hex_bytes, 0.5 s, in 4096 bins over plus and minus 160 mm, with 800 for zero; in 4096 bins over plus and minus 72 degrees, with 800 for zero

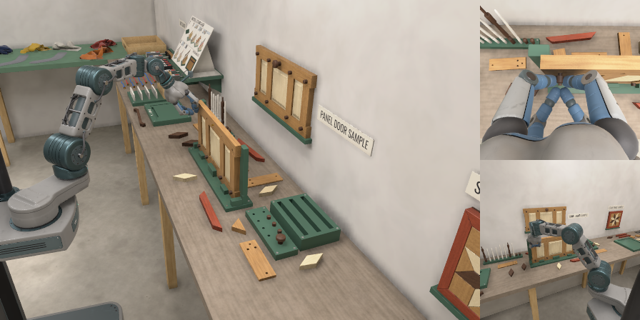R -200 664 1634, 54 81 22, -26 41 -87, 12, tips 0 -20 157, 18 0 156, 0 11 153, -10 0 152. Base. Camera 888, 1 49 87, 100 -2 0

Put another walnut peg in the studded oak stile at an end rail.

7C68407C67F7803809E9D8007648378D680085D80087982F78F80082D8028007FF
